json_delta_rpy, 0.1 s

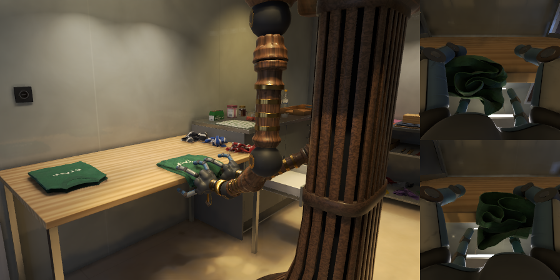R 631 -92 793, 100 0 -2, 2 71 71, 142, tips 0 -83 179, 79 0 179, 0 79 179, -80 0 179. L 632 101 792, 100 -1 -2, -1 71 -71, 143, tips 0 82 179, 79 0 179, 0 -80 179, -82 0 179. Base. Camera -463 1078 1319, 68 -70 -22, -72 -69 0

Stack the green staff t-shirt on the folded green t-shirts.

{"right": {"position": {"x": -0.2, "y": 0.6, "z": 0.2}, "grip": 0.69, "thumb": {"thumb_x": 0.0, "thumb_y": 1.0, "thumb_z": -0.1}}, "left": {"grip": 0.69, "middle": {"middle_x": 0.0, "middle_y": 1.3, "middle_z": 0.0}, "ring": {"ring_x": 1.1, "ring_y": 0.0, "ring_z": 0.0}}}
